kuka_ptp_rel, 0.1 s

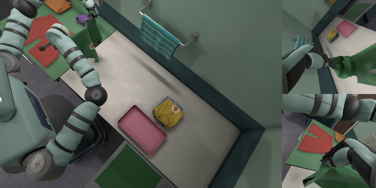R joints 107 -1 -56 76 113 -79 37, 298 285 321, -20 1 -98, 6 100 0, 0, tips 12 33 105, 18 40 105, 3 39 106. L joints 77 72 -30 76 151 -117 -1, 530 319 389, 0 0 -100, -34 94 0, 0, tips 8 -48 101, 17 -33 101, 2 -53 105. Torso joints 226. Base. Camera 354 -317 1037, 24 21 -95, 84 -54 10

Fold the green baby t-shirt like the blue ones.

R: PTP_REL {A1 -1.19, A2 1.10, A3 -0.63, A4 2.11, A5 -0.82, A6 0.25, A7 0.27}
L: PTP_REL {A1 -0.59, A2 -0.95, A3 0.07, A4 1.14, A5 -1.34, A6 1.24, A7 -0.30}
